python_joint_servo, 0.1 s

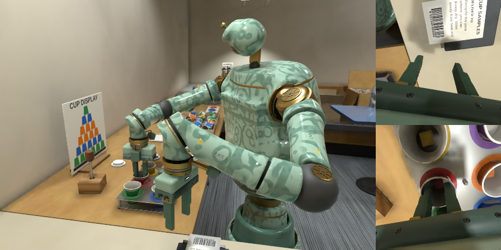R joints 79 15 -75 86 109 -119 45, 515 -41 61, 0 0 -100, -88 47 0, 22. L joints 63 58 -43 109 129 -139 45, 472 337 132, 1 0 -100, 75 66 0, 57. Torso joints 271. Base. Camera 609 872 518, -28 -92 -28, -96 29 -1
right.servo_j([1.380, 0.261, -1.309, 1.494, 1.905, -2.084, 0.788])
right.gripper.move(0.022)
left.servo_j([1.098, 1.005, -0.752, 1.896, 2.248, -2.430, 0.788])
left.gripper.move(0.057)
torso.move(0.271)
base.move(0.000, 0.000, 0.000)

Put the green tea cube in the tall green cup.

right.servo_j([1.413, 0.271, -1.313, 1.513, 1.951, -2.103, 0.814])
left.servo_j([1.098, 1.005, -0.752, 1.897, 2.248, -2.430, 0.789])
